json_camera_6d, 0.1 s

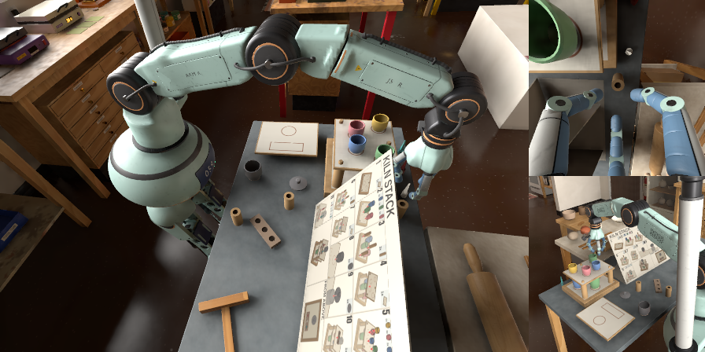R 374 20 684, 8 64 76, 76 46 -46, 46, tips 0 -31 147, 27 16 146, -27 15 147. Base. Camera 705, -9 -64 -76
{"arm": {"position": [0.374, 0.020, 0.684], "rotation": [0.649, -0.613, 0.450, 0.757, 0.462, -0.463], "gripper": 0.046, "thumb": [0.000, -0.031, 0.147], "index": [0.027, 0.016, 0.146], "middle": [-0.027, 0.015, 0.147]}, "base": [0.000, 0.000, 0.000]}

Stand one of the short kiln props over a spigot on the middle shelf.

{"arm": {"position": [0.378, 0.045, 0.708], "rotation": [0.651, -0.612, 0.449, 0.755, 0.458, -0.470], "gripper": 0.046, "thumb": [0.000, -0.031, 0.147], "index": [0.027, 0.016, 0.147], "middle": [-0.027, 0.015, 0.147]}, "base": [0.000, 0.000, 0.000]}
